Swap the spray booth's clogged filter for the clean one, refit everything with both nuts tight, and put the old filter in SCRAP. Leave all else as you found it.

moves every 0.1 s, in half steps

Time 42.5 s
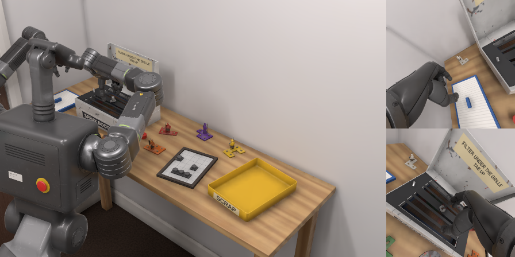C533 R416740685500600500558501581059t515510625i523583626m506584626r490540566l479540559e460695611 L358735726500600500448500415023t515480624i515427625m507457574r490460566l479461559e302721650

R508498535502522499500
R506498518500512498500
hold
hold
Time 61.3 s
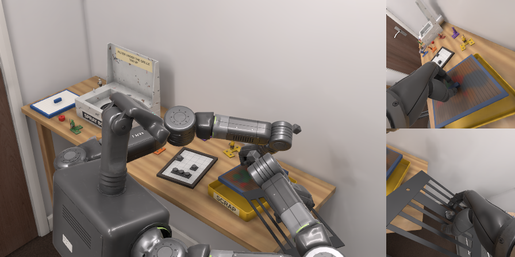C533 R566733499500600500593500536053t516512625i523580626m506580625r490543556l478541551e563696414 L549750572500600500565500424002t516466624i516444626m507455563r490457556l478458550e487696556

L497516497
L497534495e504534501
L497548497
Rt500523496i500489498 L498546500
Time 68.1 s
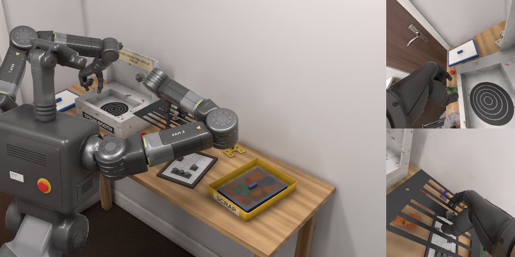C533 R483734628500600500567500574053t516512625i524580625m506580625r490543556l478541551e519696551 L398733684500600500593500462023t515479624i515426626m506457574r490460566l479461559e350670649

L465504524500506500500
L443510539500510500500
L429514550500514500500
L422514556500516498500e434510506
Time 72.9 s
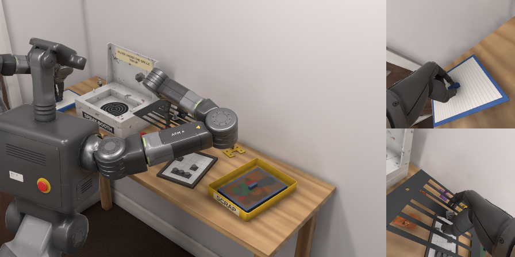C533 R483733629500600500567500574053t516512625i524580625m506580625r490543556l478541551e519696551 L350763721500600500575500434001t515466624i517444625m506456569r490460561l479460555e311695654

L499446498m500500497r500500497l500500498
L499432498500502500500
L506424493500512500500m500500497r500499497l500499498e490468489
L511430488500522500500e487470486
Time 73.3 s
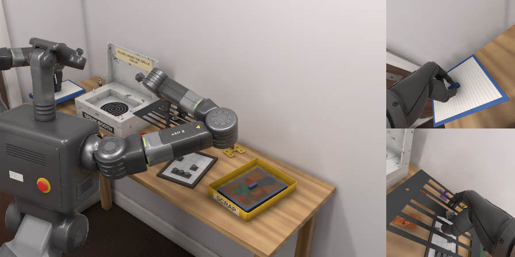C533 R483733628500600500567500574053t516512625i524580625m506580625r490543556l478541551e519696551 L351750720500600500571500430001t515466624i517444625m506456566r490459558l479460553e309690652

L516446486500530500500m500500497l500499498e485478488
L518464486500534500500m500499498r499499499
Rt503523496i498489499 L520472485500536500500
L519476484500536500500
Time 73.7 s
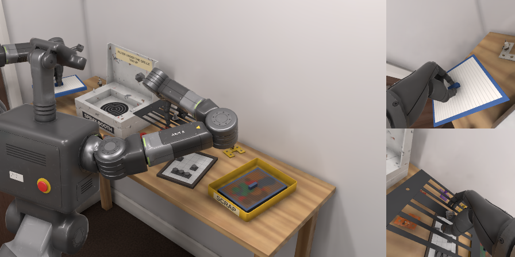C533 R483733629500600500567500574053t517512625i523580625m506580625r490543556l478541551e519696551 L355742718500600500552500415002t515466624i517444625m506455564r490458557l478459551e305687649

L519476484500536500500m500499499r500498499l500499500
L523476483500538500500
L525480482500538500500
Rt499522496i500488499 L530480481500536500500e488494491
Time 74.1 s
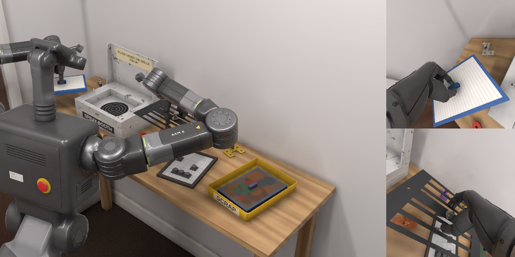C533 R483733628500600500567500574053t517512625i523581625m506580625r490543556l478541551e519696551 L360738714499600500527500404002t515466624i517444625m506454563r490457556l478458551e300687647

L534482480498536500500e495492495
L540484479498536500500e500494498
L547484477498538501500
L554488475497538503500
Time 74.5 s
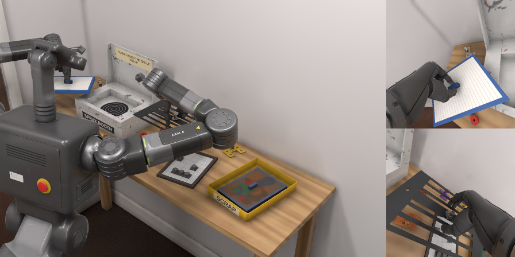C533 R483734628500600500567500574053t516512624i524580625m506580625r490543556l478541551e520696552 L368736710498600498501498400002t515466624i517444625m506454563r490457556l478458551e300685646

L565488473497536503500
L574494469495536503500
L583494467495536503500e545488518
L587496466495536503500e555482518
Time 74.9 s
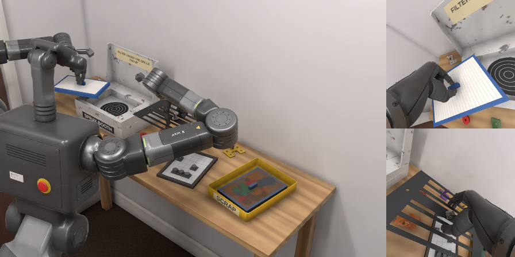C533 R483733629500600500567500574053t516512624i524580625m506580625r490543556l478541551e520696552 L385735704495600496475495403002t515466624i517444625m506454563r490457556l478458551e307684649

L587496466495536505500
L587498466495536505500
L587498466495536505500
L585498466495534503500
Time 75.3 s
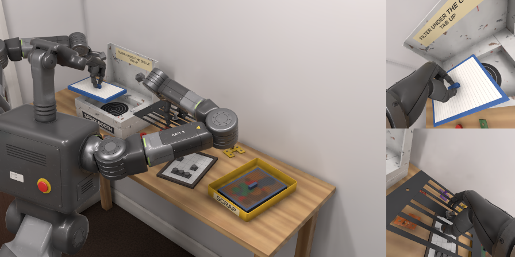C533 R483734628500600500567500574053t516512624i524580625m506580625r490543556l478541551e519696552 L403735698489599494451489414002t515466624i517444625m506454563r490457556l478458551e319682653

L577502466495532503500
L562506468497528503500e549498508
L544508472498522501500t502489496i501510496
L526508478498516501500
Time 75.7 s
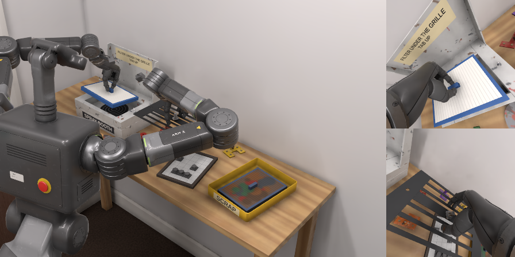C533 R483733628500600500567500574053t516512624i524580625m506580625r490543556l478541551e519696551 L415736692486599494436486424002t515466624i516444625m506454563r490457556l478458551e329682655

L512508486
L501502494500502500500
hold
hold
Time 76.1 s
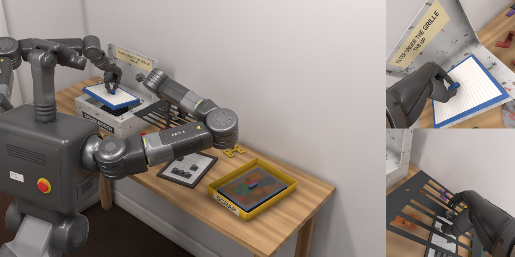C533 R483733628500600500567500574053t516512624i524580625m506580625r490543556l478541551e519696551 L416737691485599494434486426002t515466624i516444625m506454563r490457556l478458551e330682655

hold
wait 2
L496498501
hold
hold
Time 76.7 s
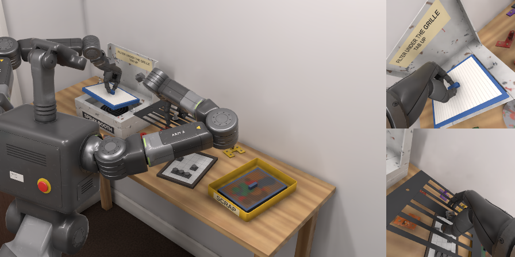C533 R483733628500600500567500574053t516512624i524580625m506580625r490543556l478541551e519696551 L416737691485599494434486426002t515466624i516444625m506454563r490457556l478458551e330682655

hold
L500506498505500497500
L500514498509500496500
L499518498
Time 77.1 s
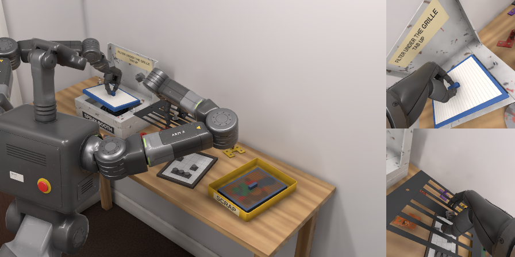C533 R483734628500600500567500574053t516512624i524580625m506580625r490543556l478541551e519696551 L416740691487599498434490425002t515466624i516444625m506454563r490457556l478458551e329683655

L499516498
L503510495
L506504493
L507500489
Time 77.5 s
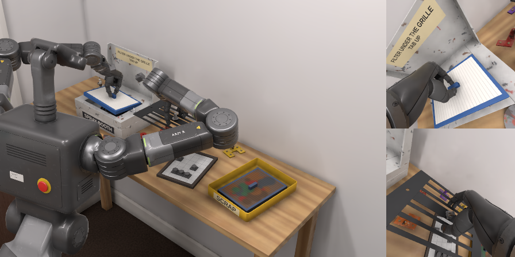C533 R483734628500600500567500574053t516512624i524580625m506580625r490543556l478541551e519696551 L417742690487599498434490425002t515466624i516444625m506454563r490457556l478458551e330684656

L506500491499500498500
L501502496496498493500
L498506501492498490500
L501506504494500492500
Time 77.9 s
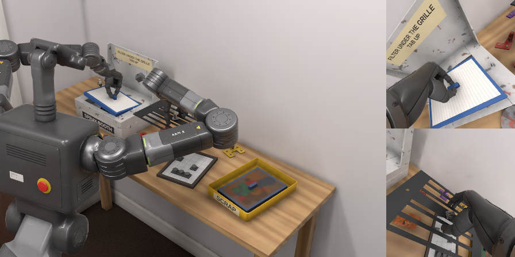C533 R483733628500600500567500574053t516512624i524580625m506580625r490543556l478541551e519696551 L417743690492599494435490425002t515466624i516444625m506454563r490457556l478458551e328686656

L504504507
L504502507500500498500
L502502507503500497500
L497504503508500492500
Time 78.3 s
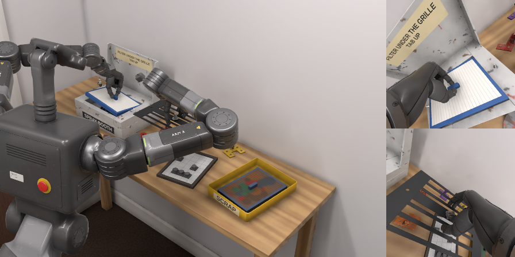C533 R483733628500600500567500574053t516512624i524580625m506580625r490543556l478541551e519696551 L418744692494600495434492425002t515467624i516445625m506454563r490457556l478458551e329687656

L494508499513500489500e476498496
L493510496513500489500e474500496
L493512496511500490500
L493516496506500493500
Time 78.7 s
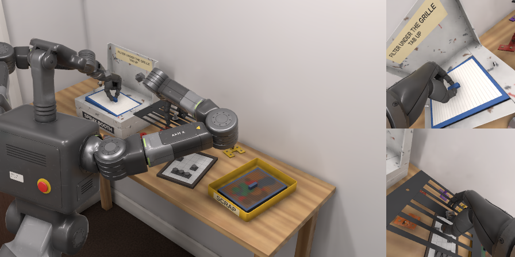C533 R483733628500600500567500574053t516512624i524580625m506580625r490543556l478541551e519696552 L417747691501600503434503425002t516467624i516445625m506454563r490457556l478458551e324688656

L493520496
L495520497
L495518495
L497512495
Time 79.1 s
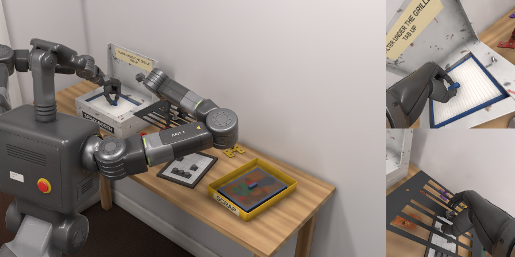C533 R483734628500600500567500574053t516512624i524580625m506580625r490543556l478541551e520696552 L417751691501600503434503425002t516467624i516444625m506454563r490457556l478458551e323690656

L499506498
hold
Rt500523496m500489498
hold
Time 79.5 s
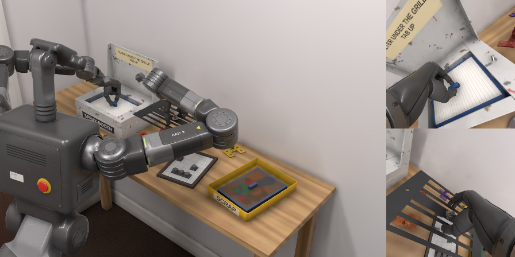C533 R483733628500600500567500574053t515512624i524580625m507580625r490543556l478541551e520696552 L417752691501600503434503425002t516466624i516444625m506454563r490457556l478458551e323691656

hold
hold
L499498498t500491498i501508498
L499500498t500497499i500503499
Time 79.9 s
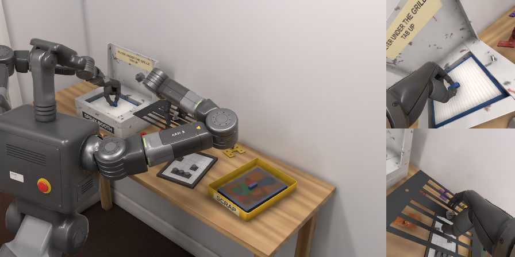C533 R483733628500600500567500574053t515512624i524580625m507581626r490543556l478541551e520696552 L417752691501600503434503425002t515466624i516444625m506455563r490457556l478458551e323691656

Lt500501500i500500499
L498496500t500502500i500499500
Lt501502500i500498500
Lt501502500i500498500
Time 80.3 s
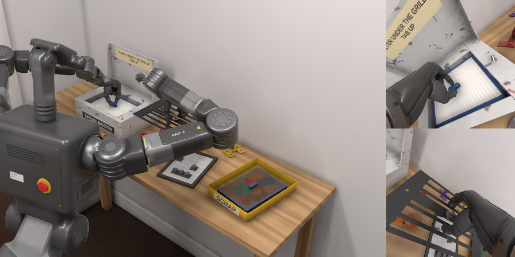C533 R483733628500600500567500574053t515512624i524580625m507581626r490543556l478541551e520696551 L417752691501600503434503425006t516469624i516442625m506455563r490457556l478458551e323691656

Lt500505500i499493500m500500502r500501501l500501501
L499496498t499511500i499487500m500499504r500500503l500500503
Rt502523497i499489499 L499480498i499487500m500501505r500501504l500501504
L499460498t500505500m500502508r500503505l501503504
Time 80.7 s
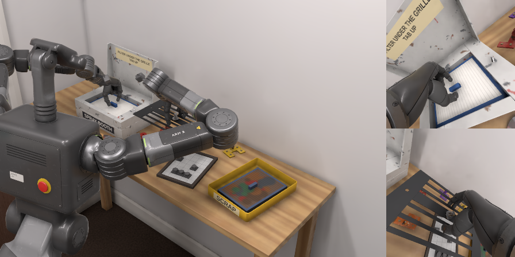C533 R483734628500600500567500574053t515512624i524580626m507581626r490543556l478541551e520696551 L417750691502600503434504425022t515479624i515429625m506455568r490458560l478459555e323690656

L498438500500498500500m500502505r500502505l501502504
R496496501 L491430502500496500500m500501504r500501505l501501504e499466487
R483498510 L466434518500494500500m500500502l500500502
R469498523 L437450536500492500500m500500502r500500502l500500502
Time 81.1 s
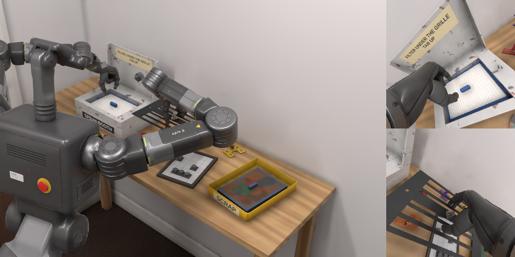C533 R481734630500600500567500574053t515512625i524580626m507581626r490543556l478541551e519695553 L413737693501600503436504423023t515479624i515427625m506457573r490460565l478461559e320684654

R451500539 L415476551498492501500
R437500552502500500500t503523496 L408490555498494501500m500500501
R427502558 L405498556498494500500e446516484
R427500560502500500500 L406498554498494500500e451514483
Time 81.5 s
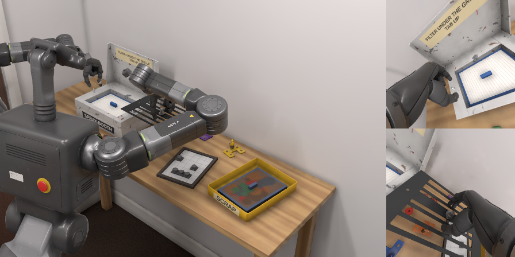C533 R468735641499600501567500574053t516512625i524580626m507581626r490543556l478541551e513694568 L394735705501600502440502420023t515479624i515427625m506457574r490460566l478461560e308687651

R425500561503500503500 L406496554500494500500e454518484
R425500561 L406498554500492502500e461514484
R425502561 L406498552498492501500
R426502562502500500500 L408496553498494501500
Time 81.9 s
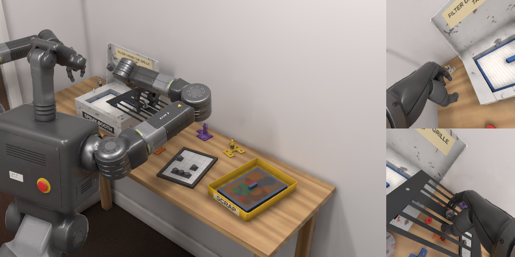C533 R452735654498600502567500574053t516512625i524581626m507581626r490543556l478541551e501693585 L374735717501600500444501417023t515479624i515427625m506457574r490460566l478461560e299690647

R426502562504500501500 L413498550500494502500
R427500560 L422498546500494500500
R427500560 L442496533500496500500
R427500560503498503500 L462496521
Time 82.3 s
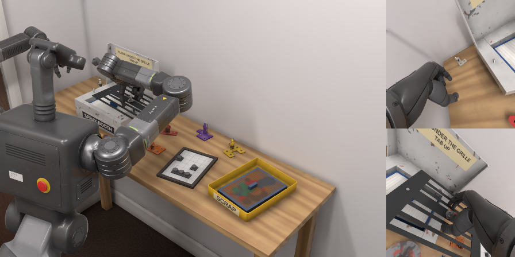C533 R436736668498600503567499574053t516512625i524581626m507581626r490543556l478541551e486693598 L359735725501600499447500415023t515479624i515427625m506457574r490460566l478461560e295694645

R427502560 L483496508
R429502558
R433504559
R444506556504500501500
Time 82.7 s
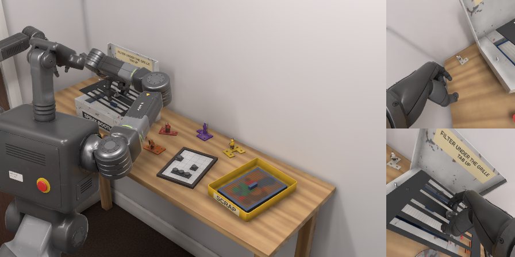C533 R421738681497600504566499575053t516512625i524581626m507581626r490543556l478541551e469693607 L357735726500600500447500415023t515479624i515427625m506457574r490460566l478461560e295694645

R462510550t500522496 L500496498500498500500
R479512542
R492510533
R496506524
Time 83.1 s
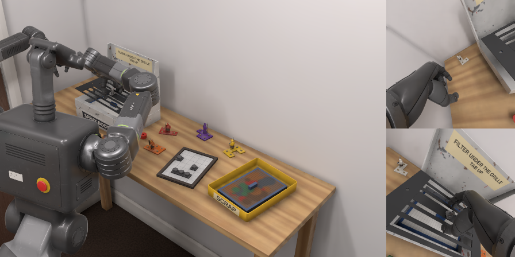C533 R417741689496600504566499575053t516512624i524580626m507581626r490543556l478541551e458696611 L357735727500600499448500415023t515479624i515427625m506457574r490460566l478461560e295694645

R499502510
hold
R502496499
hold
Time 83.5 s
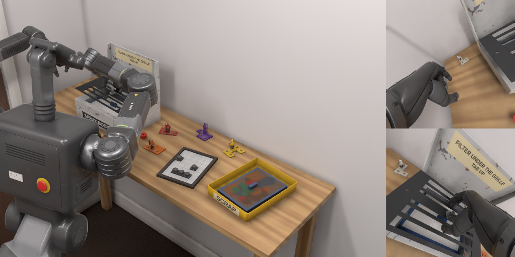C533 R417741691496600505566499575053t515512624i524580626m507581626r490543556l478541551e457696611 L357735727500600500448500415023t515479624i515427625m506457574r490460566l478461560e295694645

hold
hold
hold
R501496494 L503496495
R503496495
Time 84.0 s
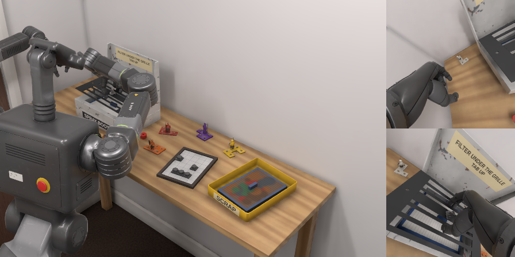C533 R417741691496600505566499575053t515512624i524580626m507581626r490543556l478541551e457696611 L358735726500600499448500415023t515479624i515427625m506457574r490460566l478461560e295694645

hold
hold
hold
R501504496
R501510496
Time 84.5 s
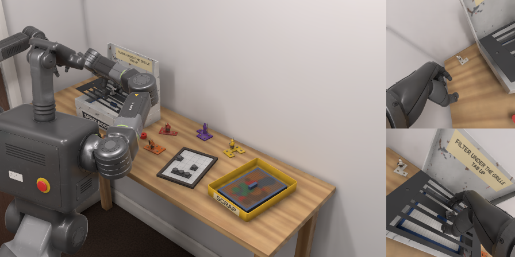C533 R417742691496600505566499575053t515512624i524580626m507581626r490543556l478541551e457696611 L358735726500600500448500415023t515479624i515427625m506457574r490460566l478461560e295694645

R503510497
R503504497
R500500498
R497500497
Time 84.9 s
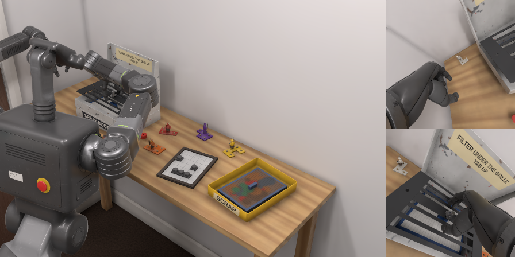C533 R417744691496600505566499575053t515512624i524580626m507581626r490543556l478541551e457698611 L358735726500600500448500415023t515479624i515427625m506457574r490460566l478461560e295694645

R497498495
R500498494
hold
R503498497t502522496i499489498m499488497
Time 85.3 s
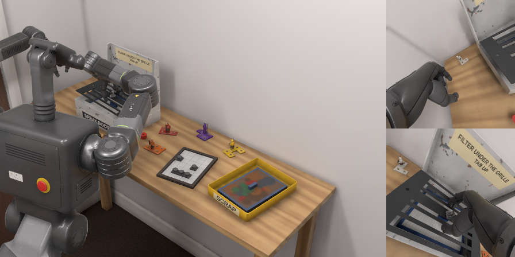C533 R417744691496600505566499575053t515512624i524580626m507581626r490543556l478541551e457698611 L358735726500600500448500415023t515479624i515427625m506457574r490460566l478461560e295694645

hold
R502496499
hold
hold
